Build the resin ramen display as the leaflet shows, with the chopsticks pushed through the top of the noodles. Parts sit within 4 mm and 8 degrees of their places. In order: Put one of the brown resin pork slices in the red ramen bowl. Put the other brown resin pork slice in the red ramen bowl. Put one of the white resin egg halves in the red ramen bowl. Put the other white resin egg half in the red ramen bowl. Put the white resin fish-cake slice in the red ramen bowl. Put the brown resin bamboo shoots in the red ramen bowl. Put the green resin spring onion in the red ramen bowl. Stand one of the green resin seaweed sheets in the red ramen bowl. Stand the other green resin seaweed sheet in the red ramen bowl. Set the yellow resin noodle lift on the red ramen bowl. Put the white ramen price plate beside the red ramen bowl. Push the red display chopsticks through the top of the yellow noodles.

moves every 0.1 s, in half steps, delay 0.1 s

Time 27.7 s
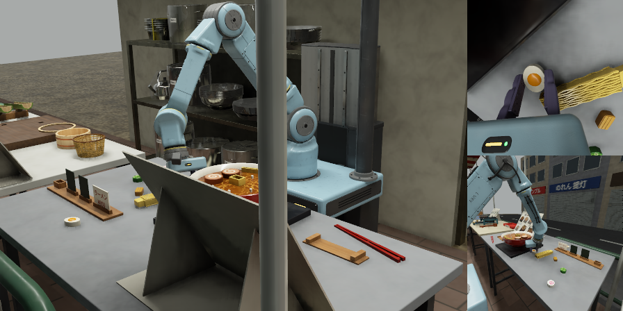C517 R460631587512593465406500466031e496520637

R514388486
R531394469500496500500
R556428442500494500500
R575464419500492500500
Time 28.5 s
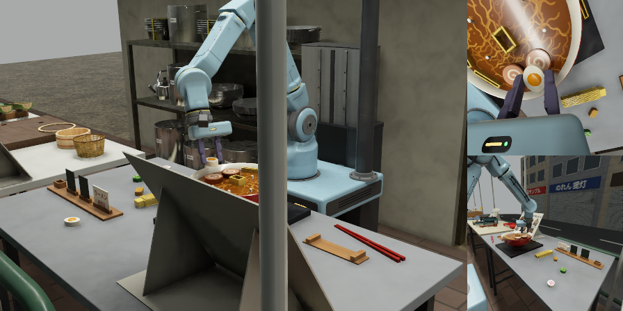C517 R483606562515593466409500459031e515512632

R585514413500492500500
R571518427498492500500
R548520450498494500500
R527520473
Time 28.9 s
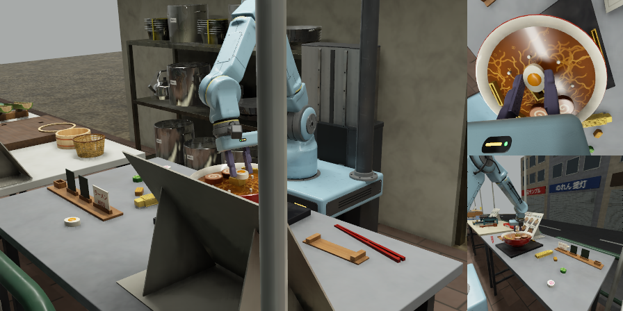C517 R500609545517593467411499454031e519516622

R512514488
hold
hold
hold
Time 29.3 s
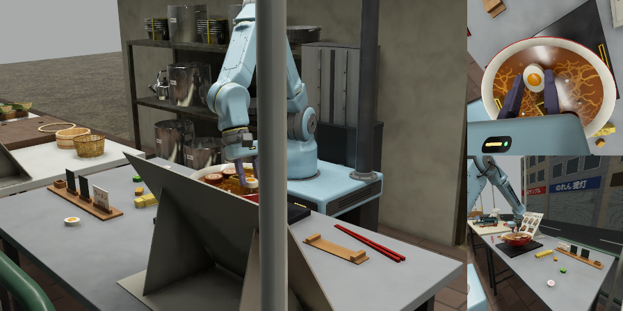C517 R503612543517593467412499453031e518517620

hold
R500502500
R500508500500498498500
R500510500
R500510500
R500510502
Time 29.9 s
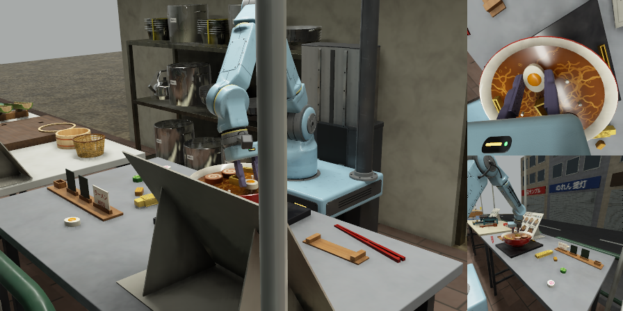C517 R503613542518593467412500453031e517517620

R500512502
R500512500
R500512500
R500508500
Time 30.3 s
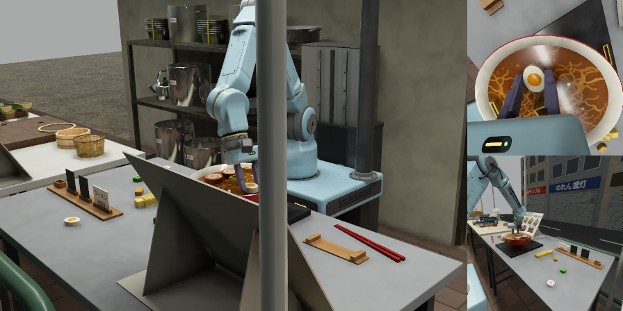C517 R503616543518593467412500453031e517518619

hold
R500504500
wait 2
R500502500500500500522
hold
